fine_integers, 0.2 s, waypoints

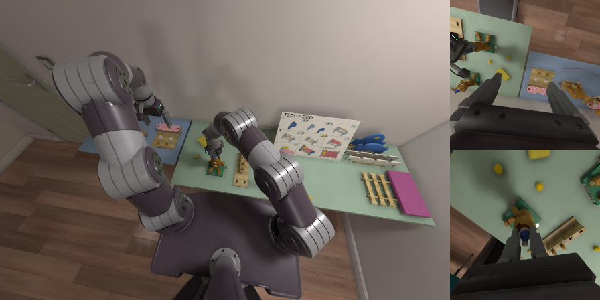R 410 124 146, 0 0 -100, 81 -58 0, 22. L 419 376 383, 0 0 -100, 0 100 0, 94. Base. Camera 9 12 913, 50 7 -86, 14 -99 0
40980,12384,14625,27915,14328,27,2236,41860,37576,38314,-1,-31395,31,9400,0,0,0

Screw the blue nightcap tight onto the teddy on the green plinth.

40968,12364,14638,27878,14418,-8,3336,41864,37566,38318,-1,-31384,32,9400,23,25,0
